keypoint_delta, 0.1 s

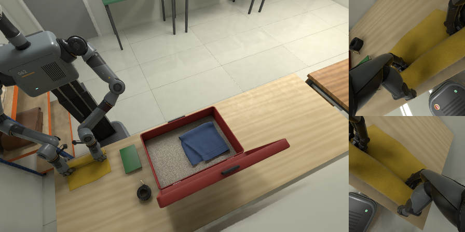R -745 1138 340, -16 92 35, 38 39 -84, 62, tips 16 8 123, 27 86 125, 6 86 125, -16 86 121. L -569 1139 419, -16 93 34, -38 -38 85, 62, tips 16 -8 123, 27 -86 125, 6 -87 124, -16 -86 121. Base. Camera 1172, -3 85 53, 100 4 0

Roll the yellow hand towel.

R496501509501501498497499505t500500500i500500499m500500499r500500500 L496501508500500502500501502t500500500i500500500m500501500r500500500 B500500500
